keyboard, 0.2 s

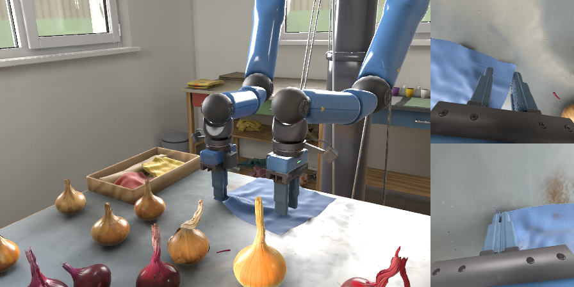R -2 424 892, 0 100 0, 61 0 79, 2. L 143 391 744, -1 100 -2, -64 -2 -76, 32. Base. Camera 452, -1 31 95, 100 3 0

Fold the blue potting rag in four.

L> a6 f10 s2 e1
